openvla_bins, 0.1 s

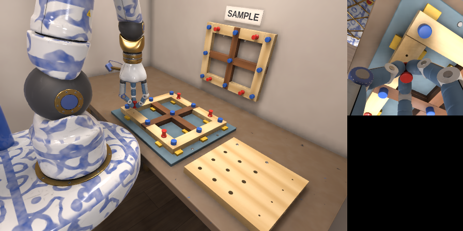R -140 -44 747, -7 86 51, 76 -28 59, 7, tips 0 -9 146, 9 5 146, -13 7 146. Base. Camera 1276, 6 -86 -51

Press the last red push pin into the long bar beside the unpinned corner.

126 130 131 128 128 128 0 128 128 128 128 128 128 128 128 128 128 128 128
